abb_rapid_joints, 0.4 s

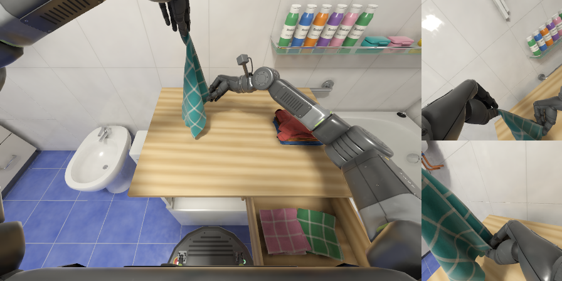R joints 69 27 -61 75 91 -44 34, 602 10 984, -21 76 -62, 96 27 1, 0, tips 14 39 125, 22 48 125, 4 47 125, -13 47 122, -28 49 109. L joints 112 31 -78 97 59 -77 59, 576 68 1220, 37 -6 -93, -92 15 -37, 0, tips 14 -39 125, 21 -51 126, 4 -47 125, -13 -47 122, -28 -49 110. Torso joints 283. Base. Head 0 50. Camera 94 0 1365, 60 0 -80, 0 -100 0
T_ROB_R: MoveAbsJ [68.7,26.7,-61.0,74.9,91.3,-44.3,33.7], vmax, fine, tool0;
T_ROB_R: g_MoveTo 0.0;
T_ROB_R: Set_thumb [14.2,39.0,125.4];
T_ROB_R: Set_index [22.3,48.4,125.0];
T_ROB_R: Set_middle [3.9,47.4,125.3];
T_ROB_R: Set_ring [-13.0,47.4,121.9];
T_ROB_R: Set_little [-27.5,49.3,109.5];
T_ROB_L: MoveAbsJ [111.7,30.8,-78.3,97.0,58.9,-77.2,59.2], vmax, fine, tool0;
T_ROB_L: g_MoveTo 0.0;
T_ROB_L: Set_thumb [14.4,-39.2,125.2];
T_ROB_L: Set_index [20.6,-50.7,125.7];
T_ROB_L: Set_middle [3.7,-47.4,125.5];
T_ROB_L: Set_ring [-12.6,-46.6,122.0];
T_ROB_L: Set_little [-27.8,-49.3,109.6];
Set_torso [282.9];
Set_base [0.0,0.0,0.0];
Set_head [0.0,49.9];

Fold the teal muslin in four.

T_ROB_R: Set_thumb [16.2,55.2,119.8];
T_ROB_R: Set_index [20.7,41.1,121.8];
T_ROB_R: Set_middle [4.6,44.4,123.4];
T_ROB_R: Set_ring [-13.0,47.3,121.9];
T_ROB_R: Set_little [-27.6,49.2,109.5];
T_ROB_L: Set_thumb [16.1,-54.3,119.9];
T_ROB_L: Set_index [19.8,-40.9,121.9];
T_ROB_L: Set_middle [4.2,-43.6,123.6];
T_ROB_L: Set_ring [-12.6,-47.0,122.0];
T_ROB_L: Set_little [-27.7,-49.3,109.7];
